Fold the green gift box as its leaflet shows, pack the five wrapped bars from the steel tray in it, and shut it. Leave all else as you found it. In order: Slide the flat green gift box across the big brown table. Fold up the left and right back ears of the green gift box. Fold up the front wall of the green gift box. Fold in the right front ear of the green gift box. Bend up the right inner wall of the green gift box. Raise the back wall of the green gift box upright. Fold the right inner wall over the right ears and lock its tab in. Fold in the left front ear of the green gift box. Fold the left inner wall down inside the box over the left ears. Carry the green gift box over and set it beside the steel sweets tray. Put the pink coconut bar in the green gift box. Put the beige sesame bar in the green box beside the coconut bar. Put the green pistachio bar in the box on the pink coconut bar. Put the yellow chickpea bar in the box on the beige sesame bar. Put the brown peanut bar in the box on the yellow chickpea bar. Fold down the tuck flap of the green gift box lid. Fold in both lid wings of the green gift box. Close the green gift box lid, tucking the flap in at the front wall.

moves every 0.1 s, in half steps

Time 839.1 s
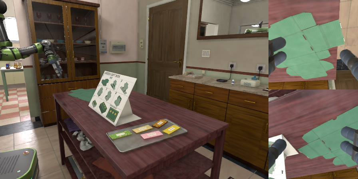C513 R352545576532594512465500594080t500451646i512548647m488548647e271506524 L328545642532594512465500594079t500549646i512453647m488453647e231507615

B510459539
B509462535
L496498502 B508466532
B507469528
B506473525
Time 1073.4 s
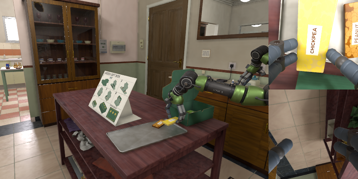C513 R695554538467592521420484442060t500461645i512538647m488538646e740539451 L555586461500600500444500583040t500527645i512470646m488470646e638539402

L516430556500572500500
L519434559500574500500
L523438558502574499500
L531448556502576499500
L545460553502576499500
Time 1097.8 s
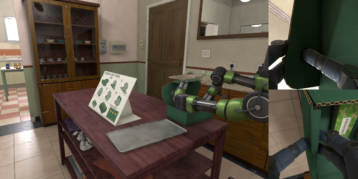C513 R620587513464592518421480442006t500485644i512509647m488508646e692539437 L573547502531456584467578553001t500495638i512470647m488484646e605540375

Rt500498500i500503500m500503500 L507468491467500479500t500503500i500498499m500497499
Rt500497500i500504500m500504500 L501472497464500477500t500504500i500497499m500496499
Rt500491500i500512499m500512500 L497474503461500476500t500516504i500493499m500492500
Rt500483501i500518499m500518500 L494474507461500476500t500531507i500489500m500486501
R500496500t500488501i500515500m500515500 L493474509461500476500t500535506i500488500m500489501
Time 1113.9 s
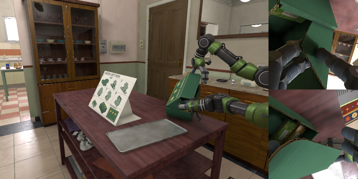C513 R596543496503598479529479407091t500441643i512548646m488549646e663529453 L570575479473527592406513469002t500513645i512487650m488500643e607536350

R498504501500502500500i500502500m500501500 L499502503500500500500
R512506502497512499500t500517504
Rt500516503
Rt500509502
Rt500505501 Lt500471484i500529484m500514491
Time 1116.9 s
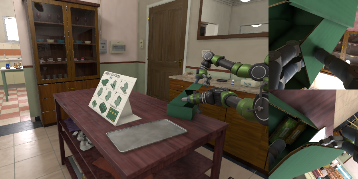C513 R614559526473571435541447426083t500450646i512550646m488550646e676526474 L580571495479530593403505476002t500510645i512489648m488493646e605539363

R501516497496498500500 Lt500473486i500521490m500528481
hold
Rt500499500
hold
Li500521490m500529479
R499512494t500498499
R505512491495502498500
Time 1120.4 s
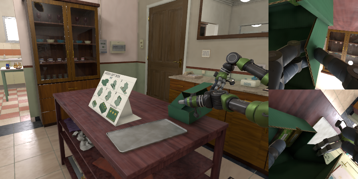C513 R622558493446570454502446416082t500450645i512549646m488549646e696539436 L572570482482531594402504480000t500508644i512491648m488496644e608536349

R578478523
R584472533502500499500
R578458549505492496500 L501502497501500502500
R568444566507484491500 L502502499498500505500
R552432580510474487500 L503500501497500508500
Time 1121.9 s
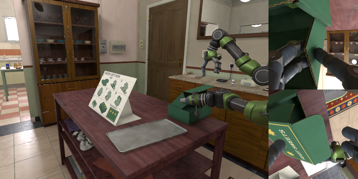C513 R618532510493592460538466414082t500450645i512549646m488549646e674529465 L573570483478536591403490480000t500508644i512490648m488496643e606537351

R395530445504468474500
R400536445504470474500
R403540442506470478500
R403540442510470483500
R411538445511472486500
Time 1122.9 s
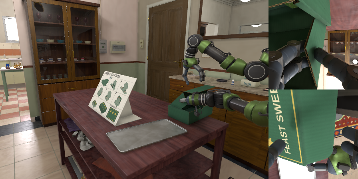C513 R591542495523593470554462425082t500450645i512549646m488549646e654523458 L573570482478536591402490481000t500508644i512491648m488496643e606537350

hold
hold
R503500501
R504500500
hold
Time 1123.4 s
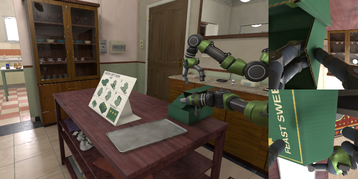C513 R591542495522593470554462425082t500450645i512549646m488549646e654523458 L573570482478536591402489481000t500508644i512491648m488496643e606537350

hold
hold
hold
R532494504503516503500t500509500i500491500m500491500
R564488507505530507500t500513500i500488500m500487500
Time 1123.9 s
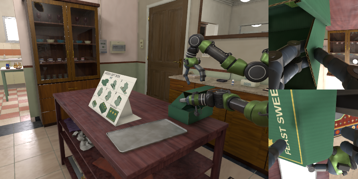C513 R593541496520593470551464422074t500454645i512545646m488545646e655523458 L573570482478536591402489481000t500508644i512491648m488496643e606537350

R590484511506540508500t500512500i500488500m500488500
R596482511507542510500t500512500i500488500m500488500
R594484511510540513500t500512500i500488500m500488500
R593486512513540516500t500503500i500498500m500498500 L500500500500498500500
R592490510513540514500t500512497i500491498m500491498 L498498501498498496500
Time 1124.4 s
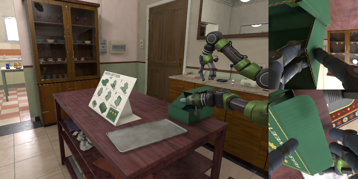C513 R611538498504596472530472409044t500469645i512531647m488530647e669531455 L573570483478536591403489480000t500508644i512491648m488496643e606537350

R593496508512542512500t500504500i500495500m500496500 L499492503496496491500
R595506507508542509500t500510498i500491499m500492499 L496484506489496485500
R595516507505544507500t500499501i500499501m500499501 L494478511485494480500
R595522507500544504500t500506499i500495499m500495499 L491472515481494476500
R592524506500544504500t500496502i500502501m500501501 L490470517478494475500i500510496
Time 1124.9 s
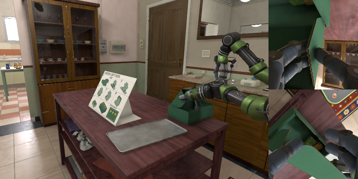C513 R633540500487597479498479402030t500477644i512524646m488524646e684537447 L572566485479548585403500477000t500508645i512492648m488496644e606537354

R587528506500544504500t500497501 L488470518474496474500
R578534503502544506500 L487470521473500477500
R556544504503544507500 L485474520473504479500
R532556504505544507500 L481476517475508483500
R504568505508542508500 L476478515475514487500
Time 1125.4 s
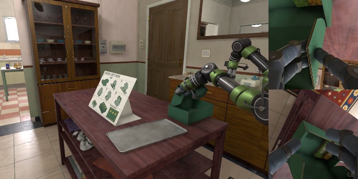C513 R645548502477596487467480408035t500473645i512526647m488525647e695539437 L569561489489566574403510478000t500508645i512492648m488496644e606539366

R485574506508540508500 L475480513476518491500
R471574508508538508500 L474484511478522494500
R464568511506538508500 L474486511480524500500
R459560516508536508500 L475490509484526503500
R457552521508536508500 L478492505489526505500
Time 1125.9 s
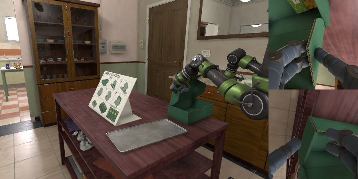C513 R638563505469595500444482419035t500473645i512526647m488525647e699540431 L564558491502578563401509493000t500508645i512492648m488496644e604539378

R454546524508534508500 L484496503494522507500
R451540528505534507500 L489498500497518508500
R451538528505532507500 L495498498500512504500
R451538528505532507500
R451540528506532508500 L499500498
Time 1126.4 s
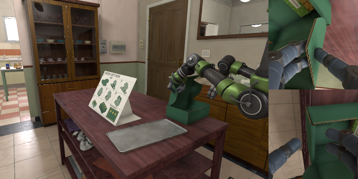C513 R628572512466593512426481435035t500473645i512526647m488525647e695539436 L562557491506579560400505504000t500508645i512492648m488496644e603539379

R454538524506530508500
R468526516504522505500
hold
R496504502
hold
hold
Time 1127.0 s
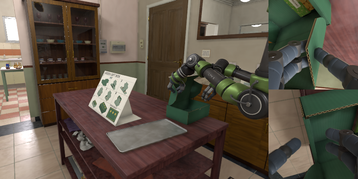C513 R622576515466592518419481444035t500473645i512526647m488525647e691539439 L562557491506579561400505504000t500508645i512492648m488496644e603539379

R491506515501492502500 Lt500481491i500508497m500522486
R480512528501486502500 Lt500493497i500503499m500508496
R473518538500482500500 Lt500501500i500499500m500499500
R473522538500482500500 Lt500502500i500498500m500498500
R481530526 L502500499500500500500t500503500i500497500m500497500
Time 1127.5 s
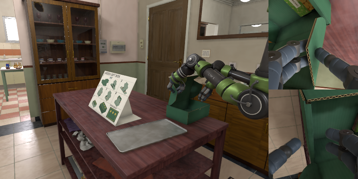C513 R618579521464592514426481436035t500473645i512526647m488525647e687538443 L562557491506579561400505503002t500510645i512490648m488493644e603539379

R491538515 Lt500504500i500496500m500497500
R499544503 L503494492t500513500i500487499m500486501
R502544499 L503486486t500517500i500485499m500483502
R501532497 L500474476t500512500
L498466470m500491501
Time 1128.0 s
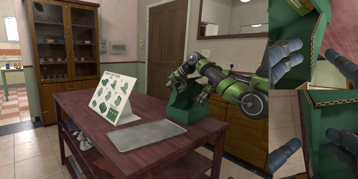C513 R617587522463592514427480435035t500473645i512526647m488525647e687538443 L562554489506579561400505503033t500526645i512475647m488477646e604539378

L499472477
R502502499
hold
L501502497i500501499
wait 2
R501500497494496507500t500505500i500495500m500495500 L505496481t500509500i500491500m500491500
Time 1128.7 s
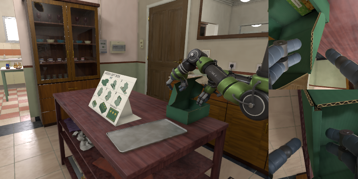C513 R617587522463592514426480435035t500473645i512526647m488525647e687538443 L561551487506579561400505503035t500527645i512474646m488475646e604539377

R504502498489492514500 L511490465t500517500i500482500m500483500
R504502498485488520500t500505500i500495500m500495500 L523494457500494500500t500524500i500475500m500475500
R506504498484488522500t500505500i500494500m500495500 L534500463500488500500t500527500i500473500m500472500
R504504498483488525500t500505500i500495500m500495500 L543512475500482500500t500524500i500475500m500476500
R504504500483488525500t500505500i500494500m500495500 L546518485501478502500t500517500m500483500
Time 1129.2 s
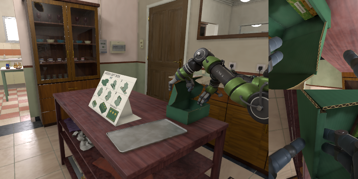C513 R617587522451587501435464433021t500481645i512519647m488519647e689538443 L566551480503579561400505498097t500558646i512443647m488443647e606539370

R503502501483490521500t500505500i500494500m500495500 L546522491501476502500
R504502500487492516500t500505500i500494500m500495500 L547524493501476502500
Rt500502500i500494500m500495500 L548522494501476502500
Rt500499500i500494500m500495500 L548522494500476500500i500499500
Ri500499500m500494500 L548522494500478500500
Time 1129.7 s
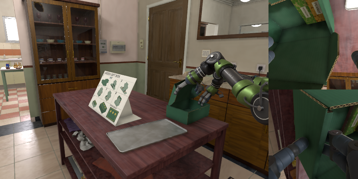C513 R617587522442581491443452433011t500484646i512512647m488512647e690538444 L576555479491579561402504480115t500567646i512435647m488435647e606539367

Rt500504499i500497499m500498499 L545524493500478500500
R502502495500502500500t500509497i500496497m500497498 L546524495501478502500
R503502488498504501500t500512496i500493497m500495497 L548524494501476502500
R505502481498508501500t500511496i500492497m500494497 L549522496498476501500
R507500475500510500500m500493497 L546524495498476501500
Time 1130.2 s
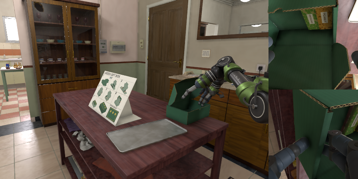C513 R618587521441581492442452435008t500486645i512511647m488511647e691538443 L586560478479579558407503463115t500567646i512434647m488435647e605539369

R509500470500512500500i500492497 L542526501498476501500
R507500466500512500500 L536530508497478499500
R507502471500512500500 L523532518497484497500
R505502476500510500500 L510532524493492494500
R504500485 L499532529491498493500
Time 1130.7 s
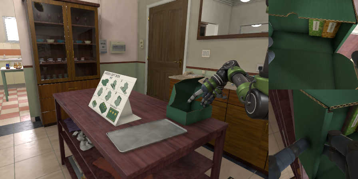C513 R619588515441581498436452440008t500486645i512511647m488511646e694539438 L592566480472580553413503450115t500567646i512434647m488435647e606540376

L494528531491500493500
L490528533491500495500
L490526533491500495500
L490528533491500495500
L490526533493500494500
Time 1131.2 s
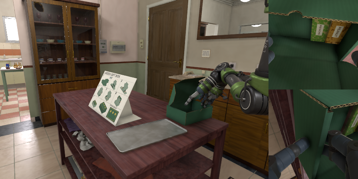C513 R620587514441581498435452441008t500486645i512511647m488511646e695539437 L590572487475585547414503450115t500567646i512434647m488435647e607539385

L488526533493500494500
L489526531494500496500
L492518521
L498510510497500499500
hold
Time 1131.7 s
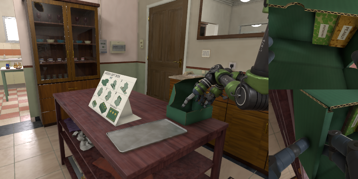C513 R619588514441581498435452441008t500486645i512511647m488511646e695539437 L589577493477587543414503449115t500567646i512434647m488435647e607538392

hold
hold
hold
R499500498
R498500496
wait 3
L492520501497502499500
L485540506494502496500
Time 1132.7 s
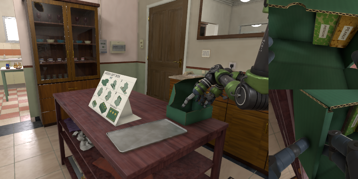C513 R619587514441581498435452441008t500486645i512511647m488511646e695539437 L589577493478587543414503450115t500567646i512434647m488435647e607538393

L478556510493502494500
L476556510493502494500
L482552508494502496500
L487544506494502496500
L492534501494502496500
